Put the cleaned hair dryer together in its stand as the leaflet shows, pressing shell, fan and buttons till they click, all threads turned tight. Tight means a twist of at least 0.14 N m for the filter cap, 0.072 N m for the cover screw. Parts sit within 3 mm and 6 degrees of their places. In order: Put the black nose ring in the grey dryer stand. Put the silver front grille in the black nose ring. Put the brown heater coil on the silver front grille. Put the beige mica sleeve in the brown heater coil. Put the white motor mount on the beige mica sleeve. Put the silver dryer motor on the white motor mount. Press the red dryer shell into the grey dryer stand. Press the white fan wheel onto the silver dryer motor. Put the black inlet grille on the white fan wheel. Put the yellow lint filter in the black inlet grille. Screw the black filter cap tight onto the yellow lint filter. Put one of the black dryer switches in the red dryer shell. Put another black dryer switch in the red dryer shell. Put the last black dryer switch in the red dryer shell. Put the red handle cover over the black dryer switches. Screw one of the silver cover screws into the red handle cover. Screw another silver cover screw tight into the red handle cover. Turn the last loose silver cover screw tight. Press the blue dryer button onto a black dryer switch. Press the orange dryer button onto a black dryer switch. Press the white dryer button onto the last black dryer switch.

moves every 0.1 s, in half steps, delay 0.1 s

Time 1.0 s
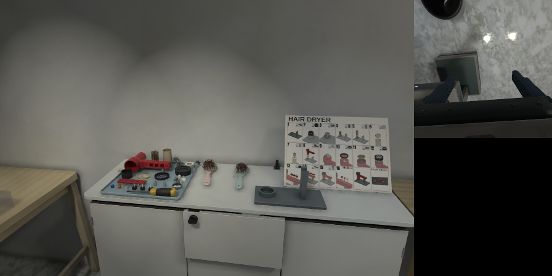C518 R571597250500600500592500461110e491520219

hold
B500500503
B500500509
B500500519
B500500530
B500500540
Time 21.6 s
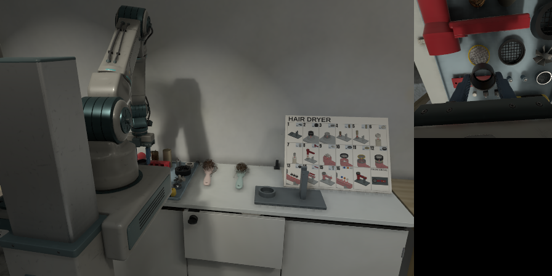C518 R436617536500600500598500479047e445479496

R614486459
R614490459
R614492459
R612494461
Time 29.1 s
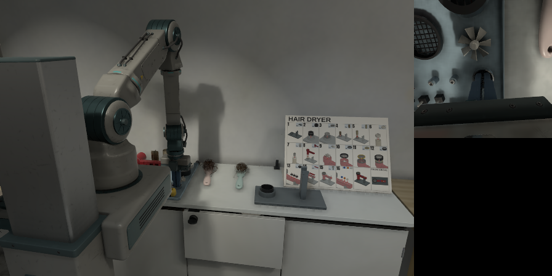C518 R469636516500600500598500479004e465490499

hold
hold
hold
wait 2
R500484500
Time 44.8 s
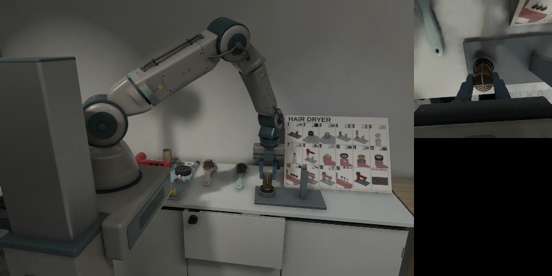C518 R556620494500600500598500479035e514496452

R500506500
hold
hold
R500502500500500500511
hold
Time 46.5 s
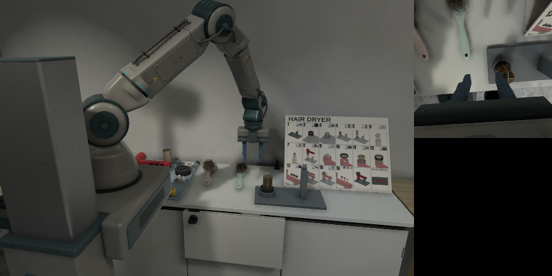C518 R538605507501600500598500479053e502482458

R410496568
R408498568500500502500
R408500568
R408500568
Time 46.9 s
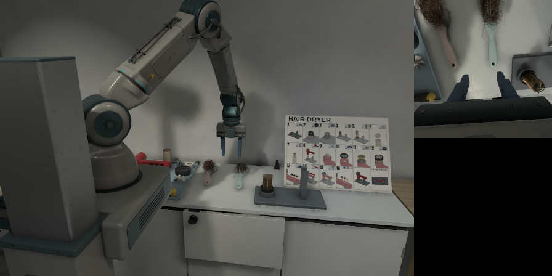C518 R519604521500600500598500479053e493480468

R408502568e462502547
R408502570
R408504568
R408504570
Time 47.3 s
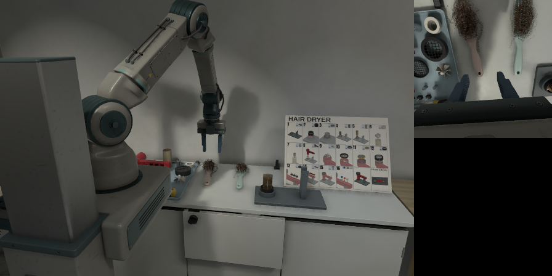C518 R501605535500600500598500479053e485480478

R408506568
R408506568
R408508568
R408508570
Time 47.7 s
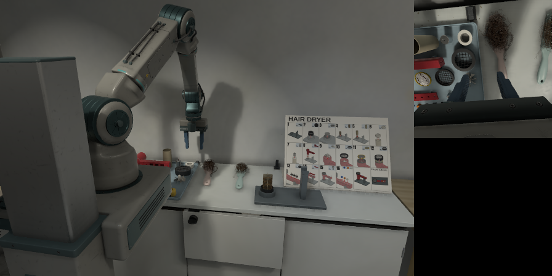C518 R482606549500600500598500479053e475483489

R410508568
R410510568e459530546
R415510563e461532543
R425512558
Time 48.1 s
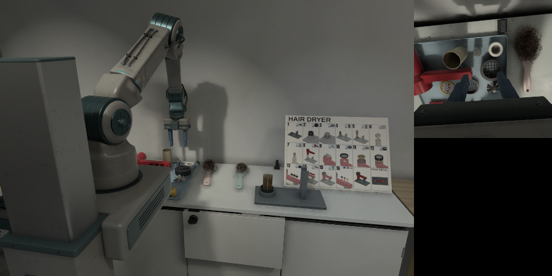C518 R464608563500600500598500479053e466489498

R439512546
R454510534500500502500
R472508520
R489504509
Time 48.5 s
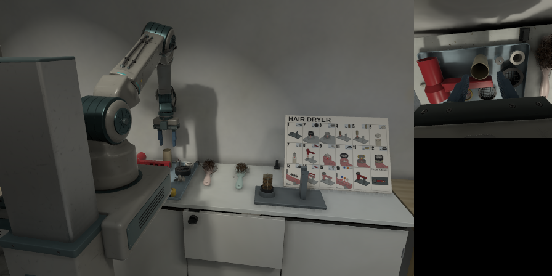C518 R454610570500600500598500479053e460494503

hold
hold
hold
R498516500
R498534500
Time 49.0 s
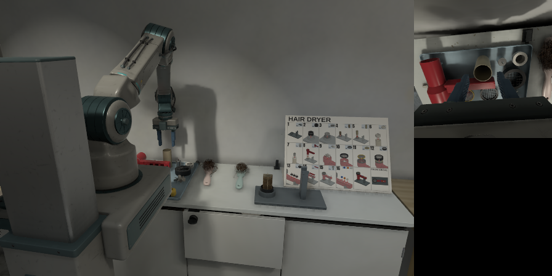C518 R454611571500600500598500479053e460495504

R498548498
R500548500
R502540500
R502528500
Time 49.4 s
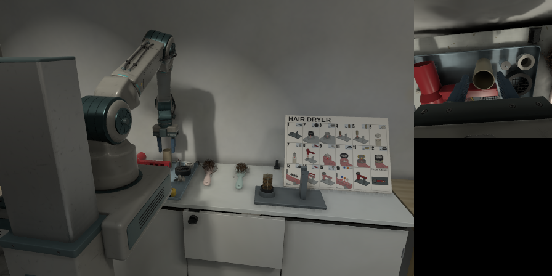C518 R454621570500600500598500479053e460500507

R500514500
hold
hold
R500500500500500500483
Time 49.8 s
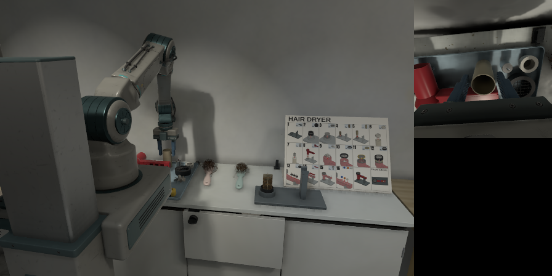C518 R454622570500600500598500479053e460502508

hold
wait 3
R502500500500500500494
hold
hold
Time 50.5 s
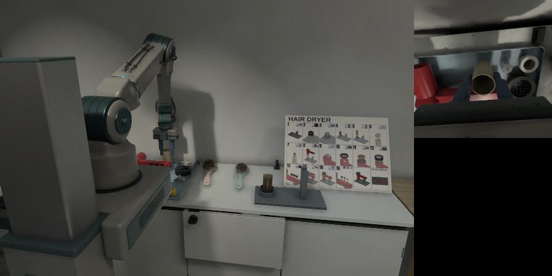C518 R454622571500600500598500479040e460502508

hold
R500486500
R500468500
R504444498
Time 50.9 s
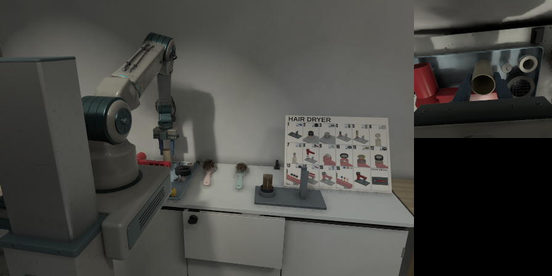C518 R454620571500600500598500479040e460500507

R511428491
R531420476
R551420459
R572432444
